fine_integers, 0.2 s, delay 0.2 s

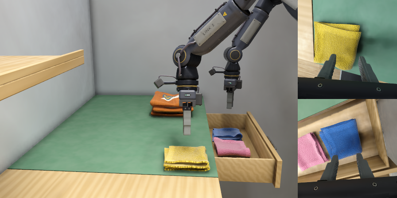R 370 -415 811, 2 7 -100, -25 -97 -7, 37. L 554 57 860, -1 26 -97, 4 -97 -26, 46. Base. Camera 545 964 1192, 13 -96 -25, -99 -13 -2
36981,-41494,81145,-30474,3826,-135,3701,55436,5697,85978,-28794,-648,66,4615,0,0,0

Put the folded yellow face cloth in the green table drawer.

36990,-41480,81147,-30473,3827,-132,3701,55435,5969,83863,-28701,-647,36,4615,-10,9,-1
